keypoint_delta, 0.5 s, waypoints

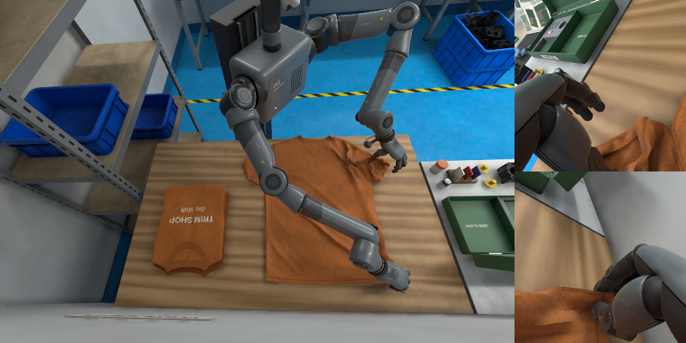R 401 929 65, 21 97 -11, 87 -23 -44, 0, tips 18 48 119, 25 59 125, 6 56 124, -13 53 121. L 465 879 498, -2 100 2, -83 -3 56, 79, tips 16 1 124, 28 -94 125, 6 -94 125, -17 -94 121. Base. Camera 957, -7 87 48, 100 8 0

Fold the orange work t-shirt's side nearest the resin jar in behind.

R500500500t505527484i498476489m500490495r500500500 L499541500486500508515500489t501511498i501489499m500488500r499489500 B500500500
